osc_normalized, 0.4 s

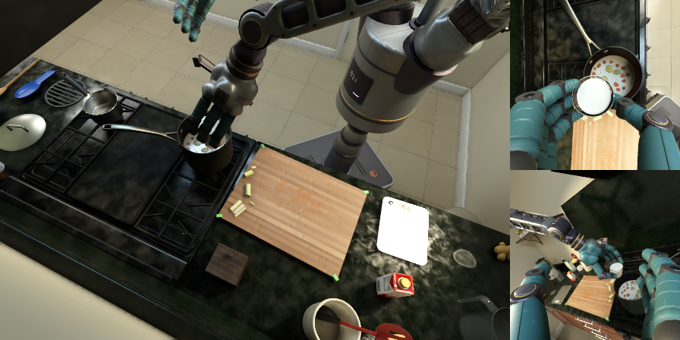R 703 -110 1408, 31 94 -12, 84 -33 -44, 202, tips 0 -119 232, 37 116 235, 0 116 235, -37 116 235. L 814 123 1194, 38 -10 -92, -70 -68 -21, 68, tips 0 46 231, 37 -44 234, 0 -51 234, -37 -37 234. Camera 898 654 1858, -20 -45 -87, -93 36 2

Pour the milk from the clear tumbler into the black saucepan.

[0.000, 0.000, 0.000, 0.000, 0.000, 0.000, -1.00, 0.000, 0.000, 0.000, 0.000, 0.000, 0.000, 0.000, 0.000, 0.000, 0.000, 0.000, 0.000, 0.116, 0.031, 0.018, 0.236, 0.016, -0.376, 0.46, 0.000, 0.000, 0.000, 0.000, 0.000, 0.000, 0.000, 0.000, 0.000, 0.000, 0.000, 0.000]
